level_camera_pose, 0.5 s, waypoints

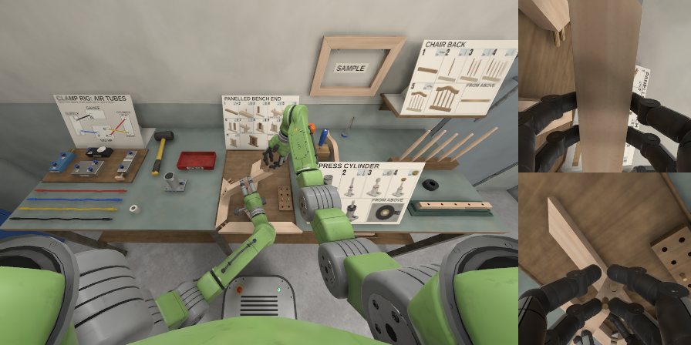R 57 618 501, -28 96 -5, 75 19 -63, 4, tips 19 -10 146, 18 10 147, -18 11 147, -18 -10 147. L -56 668 423, -30 11 95, -18 -98 5, 37, tips 19 25 146, 18 -28 146, -18 -27 146, -18 25 145. Base. Head 0 54. Camera 779, 0 81 58, 100 0 0
R514654375472596495575519437004t500500500i500500500m500500500r500500500 L486667356470511595482402505037t500500500i500500500m500500500r500500500 B500500500 E500500

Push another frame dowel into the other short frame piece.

R513656374472596495575519437004m500496499r500502499 L486667356470511595482402505022t500465483i500550472m500550472r501453472
